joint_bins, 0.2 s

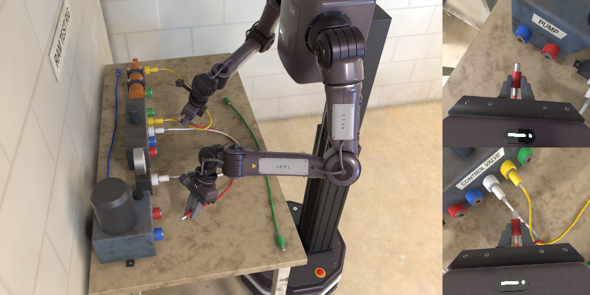R joints 6 29 -45 105 7 -85 75, 446 -158 98, 34 -24 -91, -57 -82 0, 18. L joints -3 31 -18 101 -23 -69 76, 479 267 80, 38 19 -91, 44 -90 0, 18. Torso joints 929. Base. Camera 512 1066 1088, -12 -72 -68, -99 17 -1

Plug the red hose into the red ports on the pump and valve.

134 123 120 123 118 137 116 0 126 131 128 131 118 138 118 0 128 128 128 128
